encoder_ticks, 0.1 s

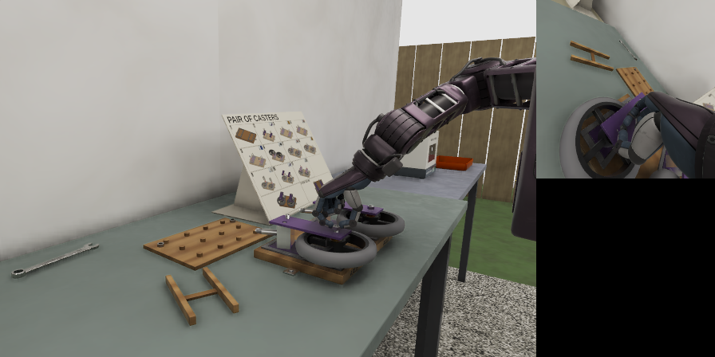R joints 95 45 -115 132 41 -56 74, 418 -59 79, 0 0 -100, 86 52 0, 4, tips 14 27 90, 15 48 92, 5 38 53, -9 35 47, -18 35 43. Torso joints 642. Base. Camera 18 457 307, 73 -65 -21, -66 -75 1
3131,2564,744,3555,2516,1406,2888,4,14,27,90,15,48,92,5,38,53,-9,35,47,-18,35,43,642,0,0,2048

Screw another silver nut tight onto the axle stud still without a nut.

3133,2460,736,3578,2500,1157,3249,0,15,32,87,16,41,88,5,38,53,-9,35,47,-18,36,43,643,0,0,2048
